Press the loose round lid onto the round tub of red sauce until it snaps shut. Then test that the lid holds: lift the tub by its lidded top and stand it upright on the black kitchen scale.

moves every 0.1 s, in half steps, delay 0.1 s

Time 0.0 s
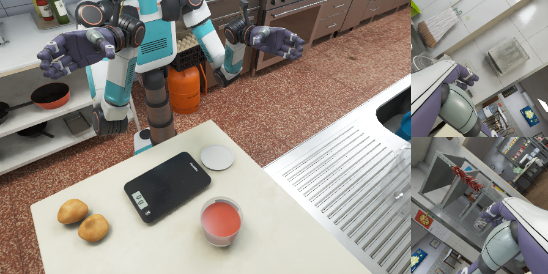C547 R439557355532491406405492469093t515490622i521603619m504605623r487605619l472601598e419640402 L549575407491483402400501509093t515510622i521397619m504395623r487394619l472399598e524656496

hold
L499496502e488502492
L499490502e466502478
Re488498512 L499484502e452496470
R497502501e484496517 L498476499e452488470
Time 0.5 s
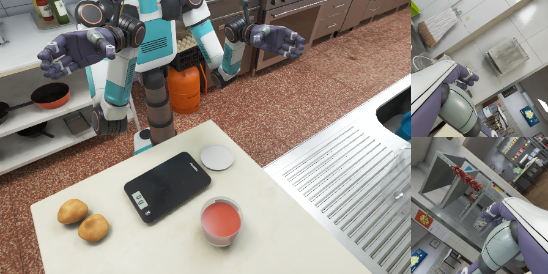C547 R439557355532491406405492469093t515490622i521603619m504605623r487605619l472601598e417640403 L549573407490483402400501510093t515510622i521397619m504395623r487394619l472399598e518655492

R499502502e479494521 L498470499e453478472
Re476492524 L499466502e455472473
Re475490526 L499464502e456466476
Re474488528 L500462500e460462477
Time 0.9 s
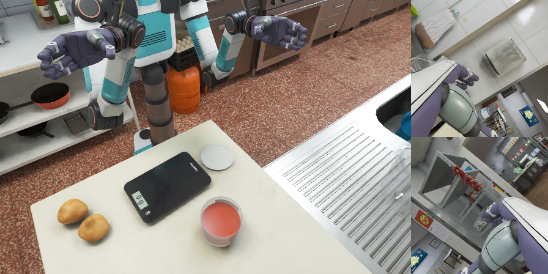C547 R439557355532491406405492469093t515490622i521603619m504605623r487605619l472601598e413638408 L548566407490483402400501510093t515510622i521397619m504395623r487394619l472398598e509649486

Re474486528 L500460500e462460478
Re474484528 L499462502e463460481
R500498500e476484524 L500466500e466462483
Re479484521 L500470500e469464482
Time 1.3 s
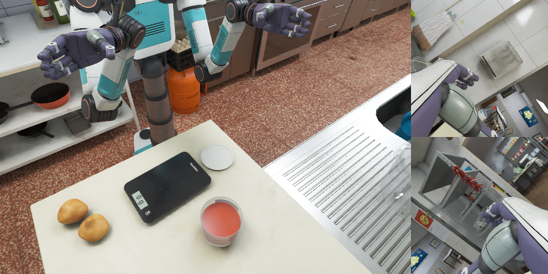C547 R439557355532491406405492469093t515490622i521603619m504605623r487605619l472601598e408636413 L548558407490483402400501510093t515510622i521397619m504395623r487394619l472398598e503642483

Re483488519 L500474500e471470482
Re487490514 L500480500e472474483
R499498502 L500486500e473482481
Le479490484
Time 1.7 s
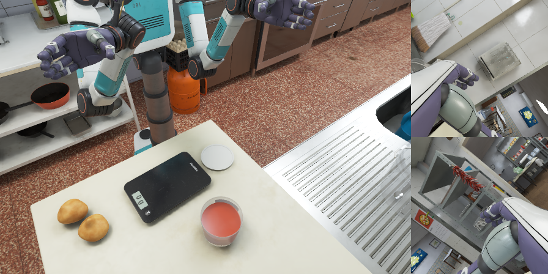C547 R439557356532491406405492469093t515490622i521603619m504605623r487605619l472601598e404632417 L548553407490483402400501510093t515510622i521397619m504395623r487394619l472398598e495635478

hold
hold
hold
Rt500499500i500502499
Rt500492499i500509496m500505498r500502499
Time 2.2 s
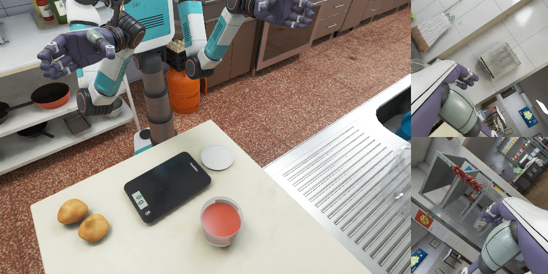C547 R439557356532491406405492469093t515490622i521603619m504605623r487605619l472601598e404632417 L549553407491483402400501510093t515510622i521397619m504395623r487394619l472398598e494634477

Rt498483494i500517490m500515491r500510495l499505497
Rt498478487i500521485m500521485r500518489l499511492
R499498502t501482486i500517485m500520484r500522484l498517484
Rt500490490i500507492m500511490r500517485l498516483 L500498500
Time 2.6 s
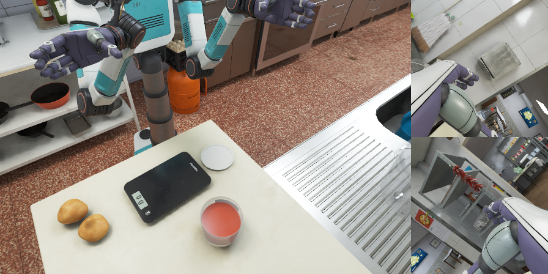C547 R440557356532491406405492469093t513470614i521623608m504623612r487619612l471609593e404632417 L549553407491483402400501509093t515510622i521397619m504395623r487394619l472398598e494634477

Rt502496494i500505494m500506494r500509491 L500500500
Rt501498497r500504496
Rl499503496 L497498501
R505508504501496503500t500502501i500493505m500496504r500495504l501496505
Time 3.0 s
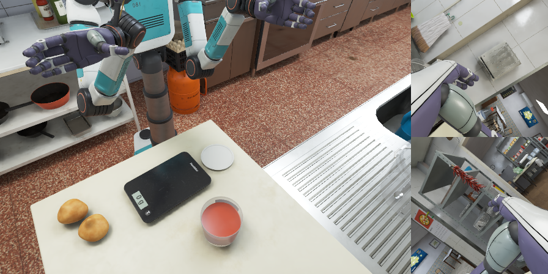C547 R440557355532491406405492469093t515464606i521630600m504631604r487632600l469622579e404632417 L549553407490483402400501510093t515510622i521397619m504395623r487394619l472398598e494634477

R520524509503490508500t500504503i500494506m500495505r500493506l501496505
R535540514505484513500t500505503i500494505m500495505
R545552518507478519500t500505503i500497503m500496504r500496503l501498502e466516526
R548558520508476521500t500502501m500499500e456514524
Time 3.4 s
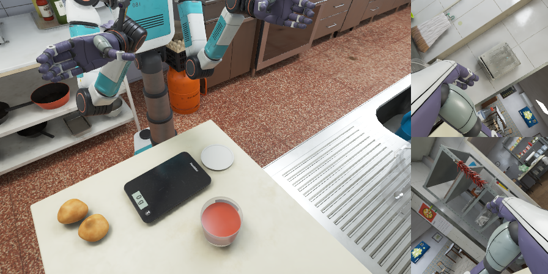C547 R445564358541496409409486460093t515467608i521624605m504626608r487626605l470619583e399635422 L548553407490483402400501510093t515510622i521397619m504395623r487394619l472398598e494634477

R546558519508474521500t500508505i500495503m500496501r500499501e455510522
R545554518508472521500t500501500i500499500m500499500l500501500e457506518
R543552517508472521500t500501500i500501499l500499501e459502514
R541552516508474521500m500501501l500500501e459498508
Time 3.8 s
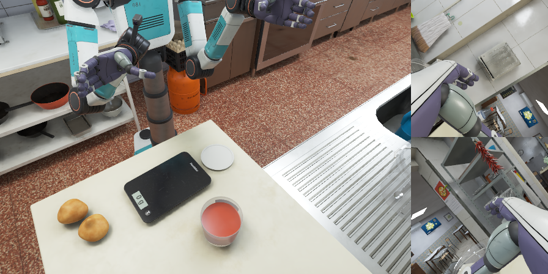C547 R456577362557510419422475442093t515472611i521621607m504624610r487625607l470619584e390637426 L548553407491483402400501510093t515510622i521397619m504395623r487394619l472398598e494634477

R539552515509474524500
R538548513509472524500
R538548513508472521500
R538548513508474521500
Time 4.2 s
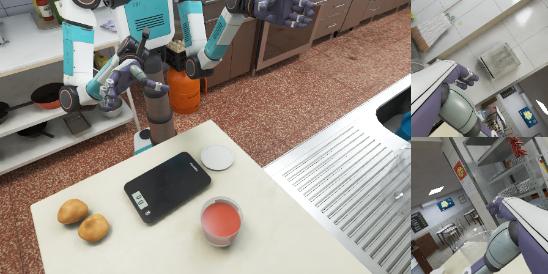C547 R466589365570525433441468426093t515472611i521623606m504624610r487624607l470618584e382636426 L548553407491483402400501509093t515510622i521397619m504395623r487394619l472398598e494634477

R538546513509474524500e472482483
R536546512509474524500e473478477
R536546512508474521500 L500500500
R536546512508474521500
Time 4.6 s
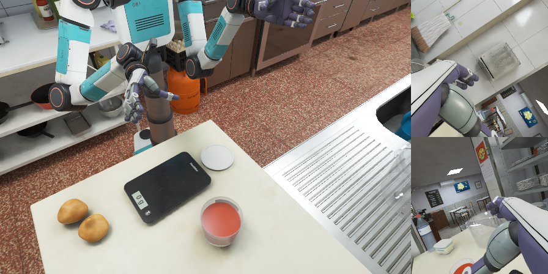C547 R474600369575542449462465414093t515472611i521623606m504624610r487624607l470618584e377632423 L548553407491483402400501509093t515510622i521397619m504395623r487394619l472398598e494634477

R538546513510472522500
R538546513510472522500
R536548512507474523500e493476471
R537548510507474523500
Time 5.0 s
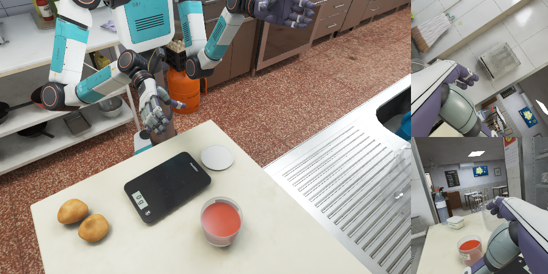C547 R482610371576555466484466407093t515472611i521623606m504624610r487624607l470618585e376629419 L549553407491483402400501509093t515510622i521397619m504395623r487394619l472398598e494634477

R539550511510472522500
R541550512510472522500
R541550512507474523500
R540552514507474523500
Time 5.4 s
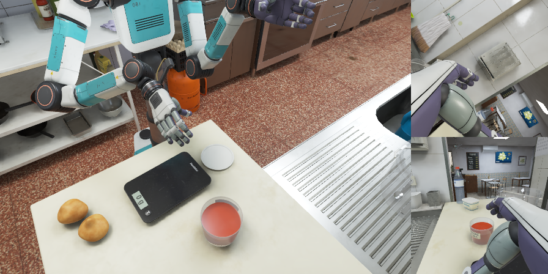C547 R491623375569571488511472405093t515472611i521623606m504624610r487624607l470618585e378624412 L549553407491483402400501509093t515510622i521397619m504395623r487394619l472398598e494634477

R542556514508474521500
R544558513508474521500
R546560514510474522500e538486473
R546558514508476521500e542486475
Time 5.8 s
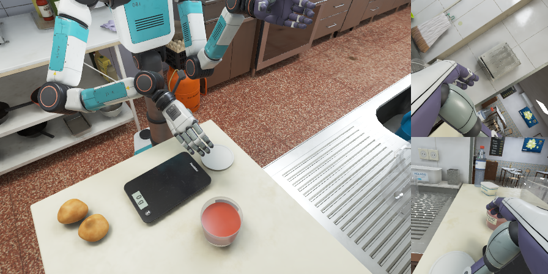C547 R499635378559581503532481407093t515472611i521623606m504624610r487624607l470618585e383622408 L549553407491483402400501509093t515510622i521397619m504395623r487394619l472398598e494634477

R541556512507478519500
R536548512506482516500
R528540510504486511500
R518526508502490505500
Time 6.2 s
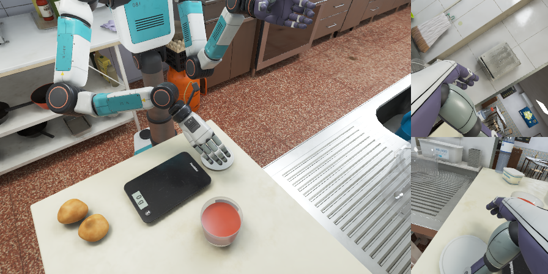C547 R509648382544588518550493414093t515472611i521623606m504624610r487624607l470618585e395620404 L549553407491483402400501509093t515510622i521397619m504395623r487394619l472398598e494634477

R507510503501496503500
hold
R499498502
L503500499
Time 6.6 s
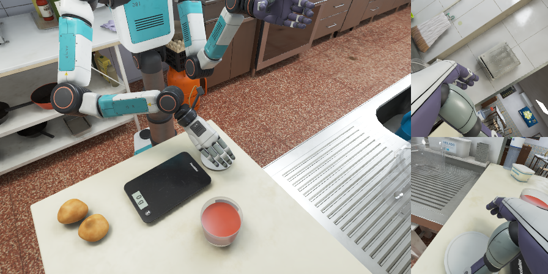C547 R510651382541589520553494415093t515472611i521623606m504624610r487624607l470618585e395620404 L548553407490483402400501510093t515510622i521397619m504395623r487394619l472398598e493634477

R504508502 L503500499
R503522508 L499498502
R501536512
R501544513500498500500
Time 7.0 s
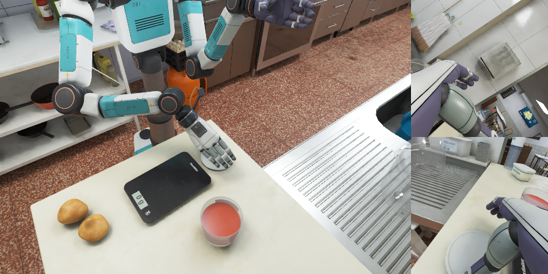C547 R511655383541589520553494415093t515472611i521623606m504624610r487624607l470618585e396622405 L549553407491483402400501509093t515510622i521397619m504395623r487394619l472398598e494634477

R500544511
R501538507
R500532504
R499524502
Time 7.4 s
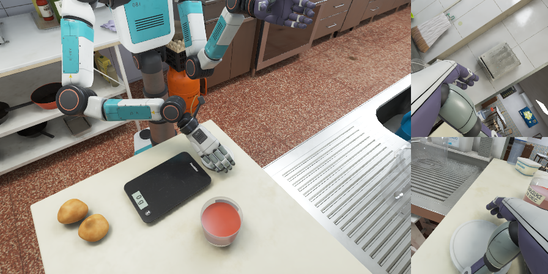C547 R512664385541589520554494416093t515472611i521623606m504624610r487624607l470618585e396625408 L549553407491483402400501509093t515510622i521397619m504395623r487394619l472398598e494634477

R500514500500498500500
hold
Rt500499499
hold
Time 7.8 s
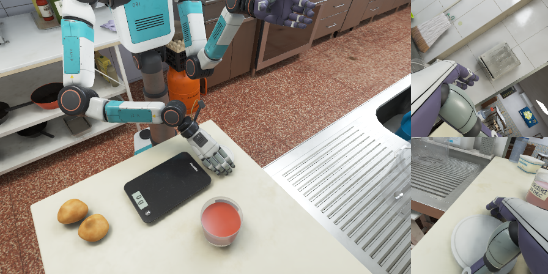C547 R512666385541589521555495416093t515471610i521623606m504624610r487625607l470618585e396625409 L548553407491483402400501509093t515510622i521397619m504395623r487394619l472398598e494634477

Rt499499499
Rt500501504i500497503m500495504r500496503l501497504
Rt500507506i500493505m500492506r500493506l502494506
Rt499511507i500490507m500489507r500490508l501491508
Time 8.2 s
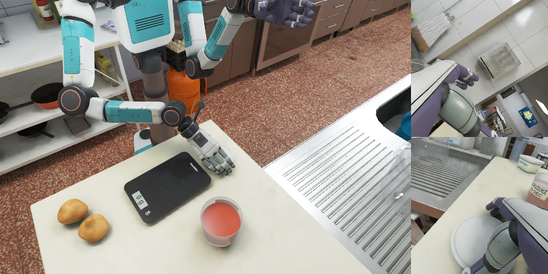C547 R512666385541589521555494416093t516471612i521620609m504620614r488623608l471615588e396625409 L548553407491483402400501510093t515510622i521397619m504395623r487394619l472398598e494634477

Rt499514507i500489507m500489507r500487508l501490508
Ri500489507m500488507r500485509l500490508
Ri500491505m500493503r500489506l500495503
Rt498507503i500496502m500498500r499489505l500496503
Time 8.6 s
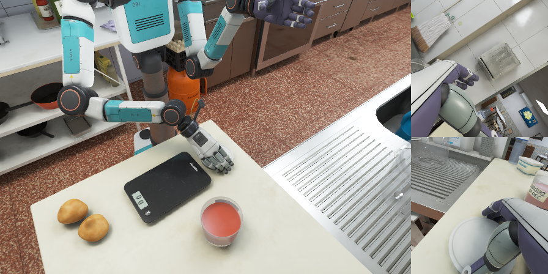C547 R512665385542589520555493416093t517478617i521608617m504612620r488616614l472604597e396625409 L548553407491483402400501510093t515510622i521397619m504395623r487394619l472398598e494634477

Rt498509504i500497502r499490504
Rt497511505i500499501r499491504
Rt497509503m500497501
Rt497511503i500497501m500494503
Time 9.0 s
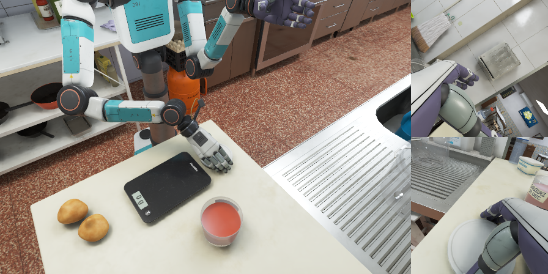C547 R512664385541589521555494417093t518478618i521604619m504611620r489614615l472602598e396625408 L548553407491483402400501510093t515510622i521397619m504395623r487394619l472398598e494634477

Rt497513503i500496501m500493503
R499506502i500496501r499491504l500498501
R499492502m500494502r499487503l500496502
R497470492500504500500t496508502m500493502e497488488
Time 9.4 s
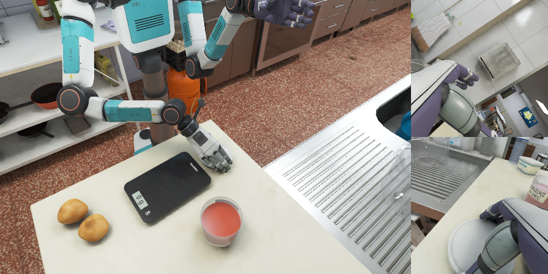C547 R511664385541589521555495416093t518484619i521600620m504610621r488610617l472599600e396625408 L549553407491483402400501509093t515510622i521397619m504395623r487394619l472398598e494634477

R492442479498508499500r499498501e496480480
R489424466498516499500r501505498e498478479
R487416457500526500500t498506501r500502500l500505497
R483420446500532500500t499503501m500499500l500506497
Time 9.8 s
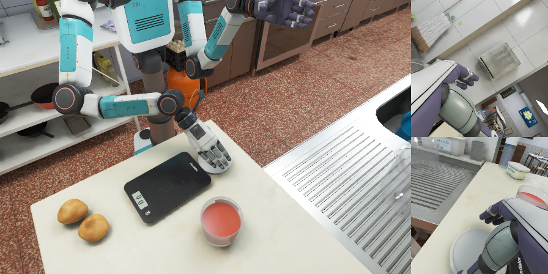C547 R509649378543589515544494410093t515490621i521599620m504603623r488611617l472599600e396620404 L549553406491483402400501509093t515510622i521397619m504395623r487394619l472398598e494634477

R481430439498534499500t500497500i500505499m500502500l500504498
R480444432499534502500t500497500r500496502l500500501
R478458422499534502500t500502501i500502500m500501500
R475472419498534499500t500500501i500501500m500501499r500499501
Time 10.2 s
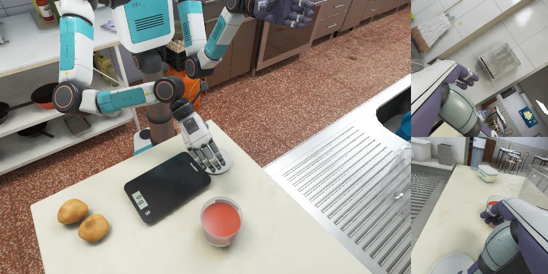C547 R506637365545589505523494403093t515489621i521604619m504604623r487607618l472602598e399618401 L549553407491483402400501509093t515510622i521397619m504395623r487394619l472398598e494634477

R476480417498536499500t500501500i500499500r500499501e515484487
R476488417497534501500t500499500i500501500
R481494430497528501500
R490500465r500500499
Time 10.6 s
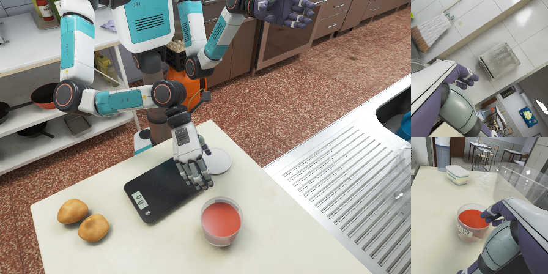C547 R500634346544589492497492400093t515490622i521604619m504605622r488606619l472601598e402614399 L548553406490483402400501510093t515510622i521397619m504395623r487394619l472398598e494634477

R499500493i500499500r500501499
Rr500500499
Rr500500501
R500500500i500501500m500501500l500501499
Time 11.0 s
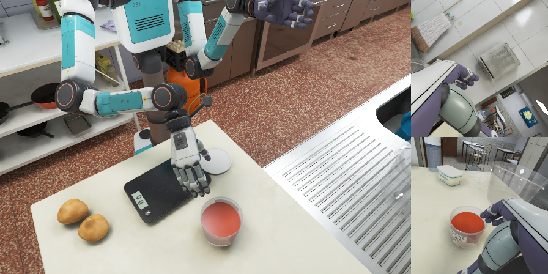C547 R500634343544589490494492401093t515490622i521603619m504605622r488606619l472601598e404614398 L549553407491483402400501510093t515510622i521397619m504395623r487394619l472398598e494634477

R502502514500494500500t500496498i500505498m500504498r500504498l500504497
R507506534500486500500t499493496i500508496m500508496r500507496l500507495
R511512549500476500500t501490495i500510494m500510494r500509494l501507495
R514516557502470501500t503488495i500511493m500511493r500510493l500508493
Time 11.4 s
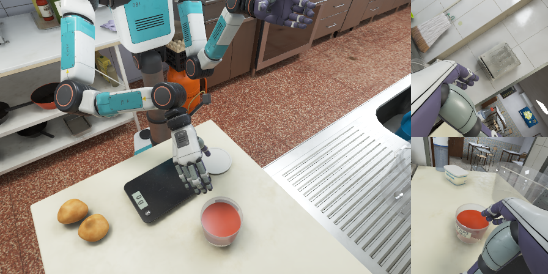C547 R501635349545589495504492400093t515483618i521611616m504612619r487613616l472608594e401615399 L549553407491483402400501509093t515510622i521397619m504395623r487394619l472398598e494634477

R514518557503466499500t500489495i500511491m500511492r500510491l499510491
R513516554501466498500t499492493i500508493m500508494r500507493
R511516553500466500500r500505495l499505495
R513520550502466501500 L500500500
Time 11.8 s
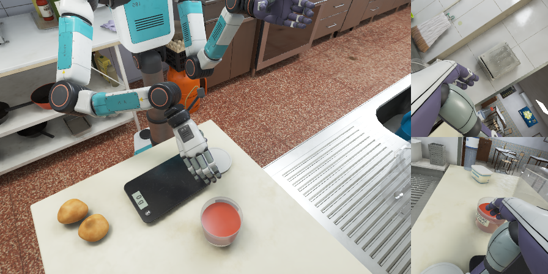C547 R504639360545589505526493404093t515471612i521622607m504623611r487623608l471617586e397616401 L548553407490483402400501510093t515510622i521397619m504395623r487394619l472398598e493634477

R516524547503464499500r500501499 L503500499
R515526549503464499500
R514528548502466501500e491494496
R512532547500470500500e493496497
